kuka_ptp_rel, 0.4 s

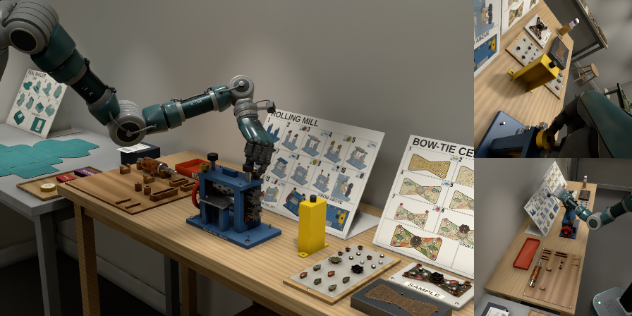R joints 31 23 62 72 -58 -99 53, 249 -656 162, -19 17 -97, -71 -71 2, 8, tips 13 31 124, 16 62 125, 7 45 63, -10 43 56, -22 42 51. Torso joints 891. Base. Camera -1207 -813 648, 95 13 -29, 14 -99 0

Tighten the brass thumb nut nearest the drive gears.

PTP_REL {A1 -0.28, A2 -0.25, A3 0.05, A4 0.43, A5 0.06, A6 -0.08, A7 -0.45}
GRIP(0.0)
SET_thumb({thumb_x -4.2, thumb_y -11.4, thumb_z 6.5})
SET_index({index_x -1.8, index_y 9.2, index_z 5.1})
